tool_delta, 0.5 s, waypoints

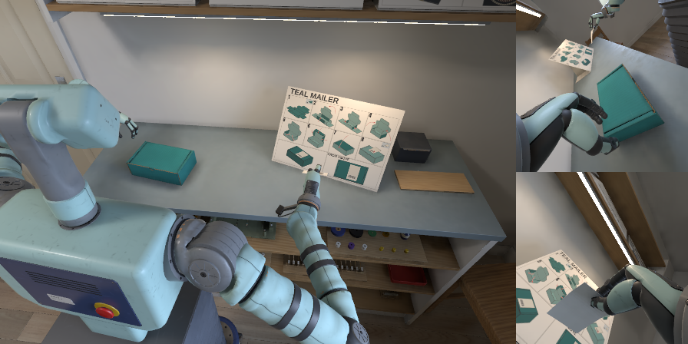R 169 648 640, 32 47 83, 16 -88 44, 0, tips 13 35 104, 18 42 105, 4 44 104. L -508 679 883, 0 100 0, -100 0 -3, 34, tips 13 -16 104, 18 -63 105, 4 -63 105. Base. Camera 820, -1 71 71, 100 1 0

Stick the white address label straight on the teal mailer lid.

R615521538500504498501t506516493i499489495m500496498 L500500500500500500499t500500500i501500500m500500500 B500500500
